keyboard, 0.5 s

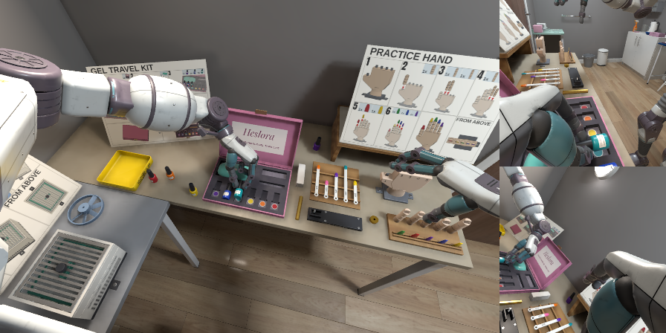R 389 490 282, -20 91 37, -44 -42 80, 119, tips 21 -14 152, 30 130 154, 6 130 155. L -32 695 426, -10 84 -53, -98 0 17, 1, tips 22 -43 153, 24 -74 154, 9 -56 79. Base. Head 13 54. Camera 742, 0 81 58, 100 0 0

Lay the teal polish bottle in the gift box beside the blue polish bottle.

L> d1 f14 s5 e2 x1
